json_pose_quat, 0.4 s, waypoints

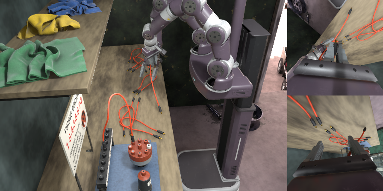R 401 -213 961, 34 46 -82, -81 58 -1, 80. L 362 -69 1146, -8 -31 -95, 85 48 -23, 14. Base. Camera 420 1201 1831, 1 -81 -58, -100 3 -6
{"right": {"position": [0.401, -0.213, 0.961], "rotation": [0.270, -0.436, 0.848, 0.133], "gripper": 0.080}, "left": {"position": [0.362, -0.069, 1.146], "rotation": [0.042, 0.484, 0.860, -0.157], "gripper": 0.014}, "base": [0.000, 0.000, 0.000]}

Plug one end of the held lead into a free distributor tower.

{"right": {"position": [0.429, -0.219, 0.933], "gripper": 0.057}, "left": {"position": [0.362, -0.069, 1.155], "rotation": [0.042, 0.484, 0.859, -0.158], "gripper": 0.000}}
